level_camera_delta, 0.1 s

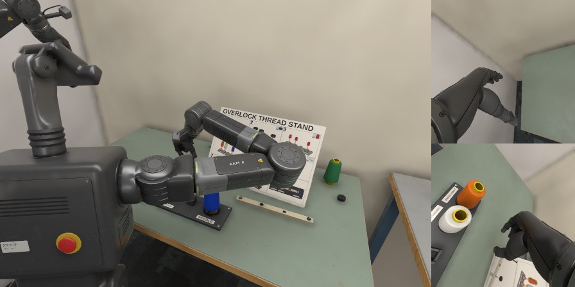R -101 470 757, 21 97 10, -80 12 59, 25, tips 15 18 125, 15 72 126, 6 43 75, -10 40 66, -21 39 60. L -535 154 853, 0 100 0, 9 0 -100, 96, tips 15 12 123, 21 -106 124, 4 -106 125, -13 -107 122, -28 -104 102. Base. Camera 1333, 1 47 88, 100 -1 0

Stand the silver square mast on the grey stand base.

R489511558507518494496t500504500i500496499m500500500r500500500l500500500 L500500500500500500500 B500500500
